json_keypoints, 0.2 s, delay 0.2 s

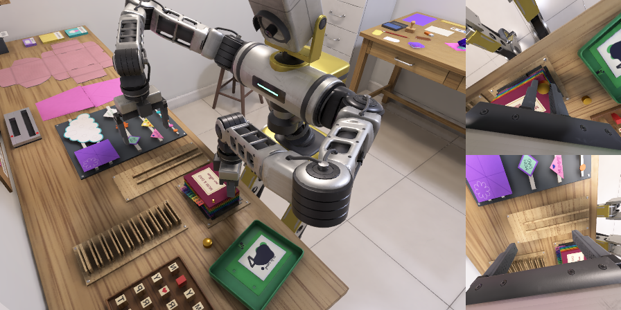R 376 -205 157, 0 0 -100, -100 7 0, 110. L 274 49 60, 0 0 -100, 74 67 0, 23. Base. Camera 625 476 697, -47 -56 -68, -77 64 0
{"right": {"points": [376.8, -204.4, 276.5, 441.3, -209.0, 156.3, 311.7, -200.5, 156.7]}, "left": {"points": [273.8, 48.9, 180.0, 290.0, 63.1, 60.0, 258.2, 34.1, 60.0]}, "base": [0.0, 0.0, 0.000]}

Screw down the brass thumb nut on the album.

{"right": {"points": [376.8, -204.2, 276.6, 441.3, -209.0, 156.4, 311.6, -200.5, 156.7]}, "left": {"points": [274.6, 48.8, 180.1, 290.0, 44.6, 60.1, 258.7, 52.1, 60.1]}}
